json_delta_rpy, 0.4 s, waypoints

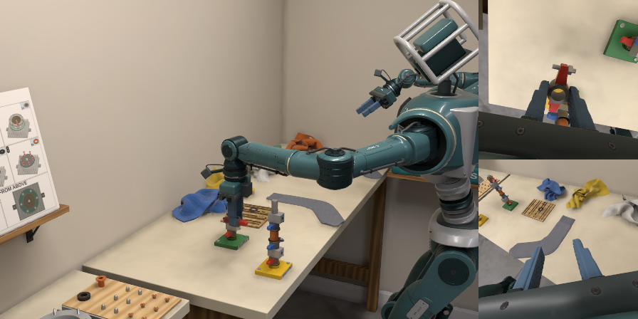R 358 -331 1147, 63 53 -57, 64 -76 -1, 43. L 494 449 975, 1 -1 -100, 3 -100 1, 29. Base. Camera -209 1794 1605, 44 -85 -29, -89 -46 0

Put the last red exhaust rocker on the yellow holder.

{"right": {"position": {"x": -0.5, "y": 0.2, "z": 0.6}, "rotation": {"roll": 0.0, "pitch": -0.4, "yaw": 0.3}}, "left": {"position": {"x": -14.1, "y": -5.7, "z": 35.8}, "rotation": {"roll": 0.3, "pitch": 0.0, "yaw": -27.3}, "grip": 0.22}, "base": {"forward": 0.1, "left": 0.0, "turn_left": 0.0}}
